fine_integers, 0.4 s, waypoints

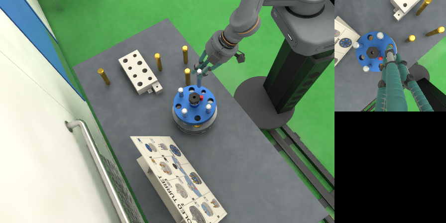R 551 136 283, 44 -13 -89, 21 -95 24, 23. Base. Camera 729 669 1122, -1 -43 -90, -96 25 -11
55121,13551,28307,28497,3886,6451,2329,0,0,0

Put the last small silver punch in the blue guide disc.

53455,15210,27378,28505,3762,6442,1539,-4,15,1
